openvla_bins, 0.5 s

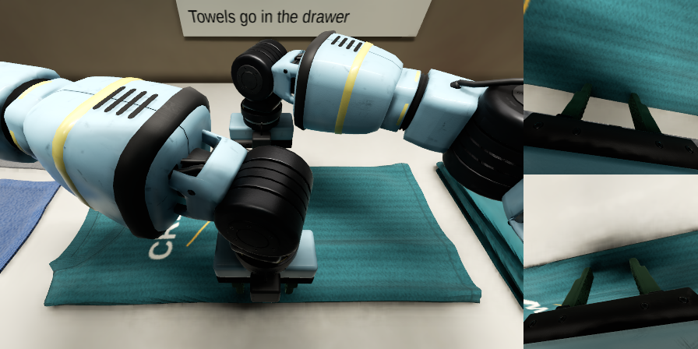R -1 -15 523, 0 68 74, 100 0 0, 60. L 4 161 363, 0 67 74, 100 1 -1, 60. Base. Head 0 48. Camera 1214, 0 -67 -74

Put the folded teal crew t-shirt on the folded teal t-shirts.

128 137 140 128 128 128 138 128 138 139 128 128 128 140 128 128 128 128 128
